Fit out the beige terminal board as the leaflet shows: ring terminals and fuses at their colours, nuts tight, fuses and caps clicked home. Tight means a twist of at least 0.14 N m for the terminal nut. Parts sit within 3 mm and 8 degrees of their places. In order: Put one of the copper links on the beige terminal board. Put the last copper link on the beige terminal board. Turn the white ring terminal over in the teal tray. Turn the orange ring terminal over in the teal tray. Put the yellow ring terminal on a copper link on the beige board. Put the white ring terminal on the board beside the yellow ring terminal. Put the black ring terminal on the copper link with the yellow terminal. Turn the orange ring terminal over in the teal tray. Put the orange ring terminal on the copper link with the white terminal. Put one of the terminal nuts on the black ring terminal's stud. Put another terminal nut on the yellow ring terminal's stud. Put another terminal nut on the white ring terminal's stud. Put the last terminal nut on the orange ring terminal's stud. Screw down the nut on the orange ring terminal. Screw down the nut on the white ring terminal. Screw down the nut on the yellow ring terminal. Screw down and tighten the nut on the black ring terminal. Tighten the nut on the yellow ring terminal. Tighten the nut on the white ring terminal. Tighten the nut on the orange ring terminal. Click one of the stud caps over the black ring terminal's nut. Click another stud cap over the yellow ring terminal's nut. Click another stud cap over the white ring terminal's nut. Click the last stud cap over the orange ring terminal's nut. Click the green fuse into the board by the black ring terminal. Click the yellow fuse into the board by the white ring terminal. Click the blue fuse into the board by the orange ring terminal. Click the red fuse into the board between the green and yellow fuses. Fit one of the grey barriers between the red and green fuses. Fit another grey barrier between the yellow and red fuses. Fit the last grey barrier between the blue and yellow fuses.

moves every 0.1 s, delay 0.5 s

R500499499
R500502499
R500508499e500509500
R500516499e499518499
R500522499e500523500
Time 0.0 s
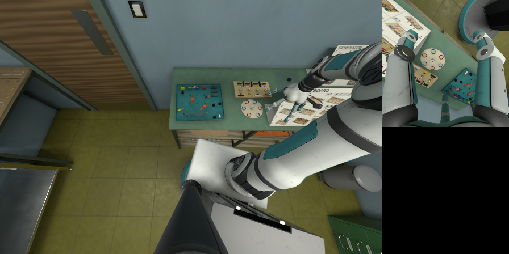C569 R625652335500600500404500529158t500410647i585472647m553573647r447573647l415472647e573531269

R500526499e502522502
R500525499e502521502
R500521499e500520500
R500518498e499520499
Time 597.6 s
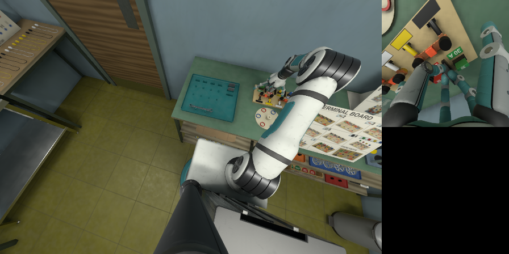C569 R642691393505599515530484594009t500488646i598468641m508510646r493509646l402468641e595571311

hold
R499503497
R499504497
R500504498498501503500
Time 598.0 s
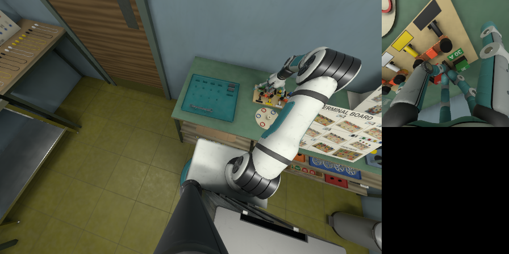C569 R642691392506599515530484594009t500488646i598468641m508510646r493509646l401471641e595571311

R501504500494501504500
R501504501493501504500
R501504501493501504500
R501503500493500504500
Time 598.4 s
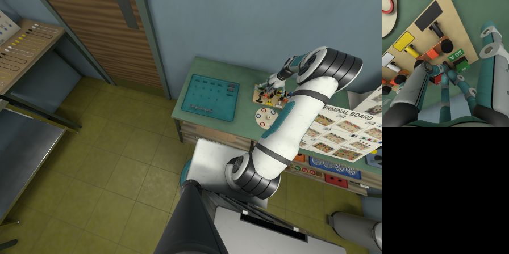C569 R642691391506599515529483594009t500488646i598468641m508510646r493509646l401471641e595570310

R501502500494500504500
R500501499496501503500
hold
hold
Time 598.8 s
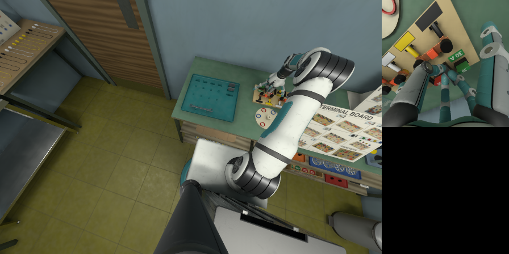C569 R642692392504600508530491595009t500488646i598468641m508510646r493509646l401470640e595575313

hold
Rt500501500m497499499r503499499
Rt500501500m500499500r500499500l500499500
Rt500499500m500501500r500501500l500499500
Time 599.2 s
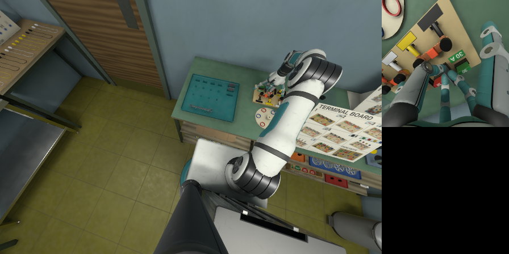C569 R642692392500600499530501595009t500488646i598468641m508510646r493509646l402469640e596581316

Rm500501500r500501500l501500500
Rt500498500m500501500r500501500l501500500
Rt500498500m501502500r499502500
R500500499t500496500m502504499r498504499l500499500
Rm502504499l501499501
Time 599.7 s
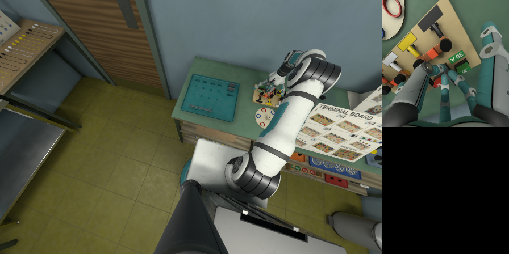C569 R642693392500600499530501595010t500488646i598468641m509510646r492510647l401469640e596581316

Rr497504500
Rm502503501
Rr497503501
Rm503502501
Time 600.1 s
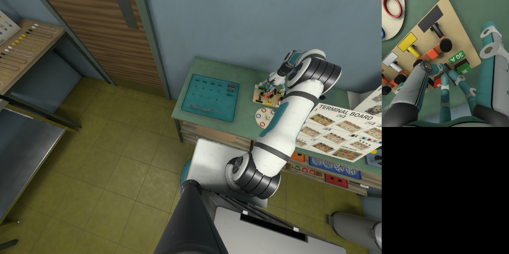C569 R642693392500600499531501595013t500486646i598468641m509512646r491511646l401470640e596581316

Rl501498500
Rr497502502
Rm503501502
R499495499t500497500i507498495m505504502r495505502l496496497
R497484499501502500500i511497492r494506502l489494491
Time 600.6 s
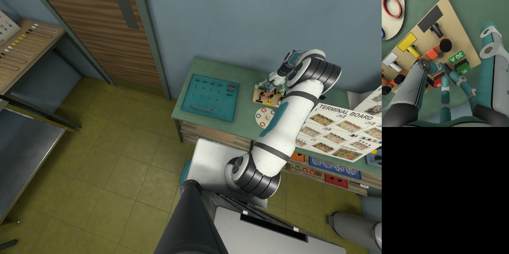C569 R642692392500600499531501595019t500483646i598468641m510515645r490514645l401470640e596581316

R485480502501511500500t500497501i511496492m505504502l487494489
R465487506500524500500i508497493m501501501r500500501l490497492
R449494509500533500500i505498496m498499500r502498500
R443496511500537500500i503499497
R442495510500538500500
R442496510500538500500i501500499
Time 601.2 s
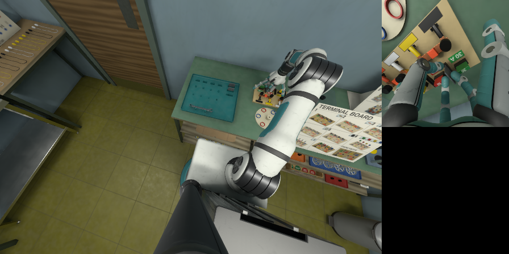C569 R642690392500600499532501595026t500481646i603467637m513517646r487518647l398466638e595579315

R442496510501539500500
R442496510501539501500
R444495510501538501500
R447496509500536501500
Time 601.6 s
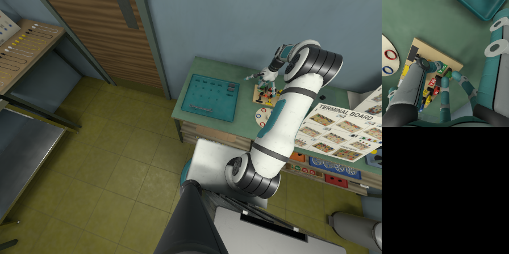C569 R623686396500600499569500572028t500479647i612463630m513518647r487518647l387463629e586572316

R455497508500531500500
R466497506500523500500
R480498503501514501500
R493499500501506501500
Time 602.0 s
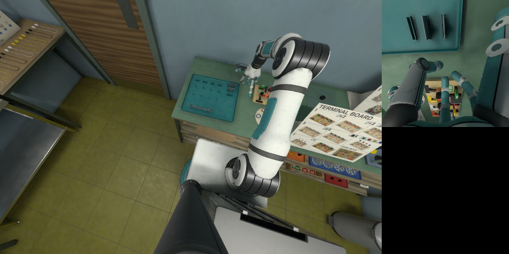C569 R598685401500600500597500523027t500479647i613463629m513517647r487517647l388463629e574568318

hold
R501498499
hold
hold
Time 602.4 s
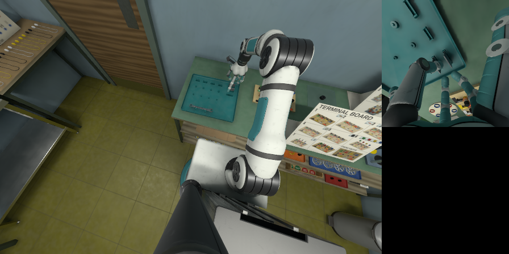C569 R578684405501600500598499478027t500479647i613463629m513517647r487517647l388463629e565567319

hold
hold
R502499499
hold
